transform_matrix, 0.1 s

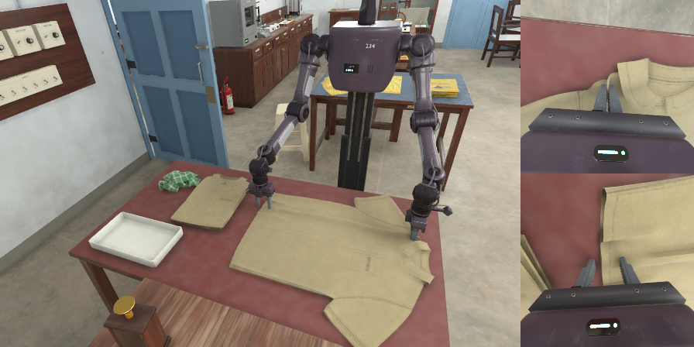R 541 -323 14, 0 6 -100, 1 100 6, 45. L 543 312 14, 1 0 -100, 100 0 1, 3. Base. Camera 1562 145 932, -76 -35 -55, -38 92 -7
right matrix: -1.000 0.007 -0.001 0.541 0.007 0.998 0.060 -0.323 0.002 0.060 -0.998 0.014; gripper: 0.045
left matrix: 0.003 1.000 0.010 0.543 1.000 -0.003 0.002 0.312 0.002 0.010 -1.000 0.014; gripper: 0.003
base: 0.000 0.000 0.000

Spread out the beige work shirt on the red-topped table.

right matrix: -1.000 0.006 -0.001 0.541 0.006 0.998 0.065 -0.322 0.002 0.065 -0.998 0.012; gripper: 0.039
left matrix: 0.002 1.000 0.004 0.541 1.000 -0.002 0.002 0.312 0.002 0.004 -1.000 0.012; gripper: 0.002
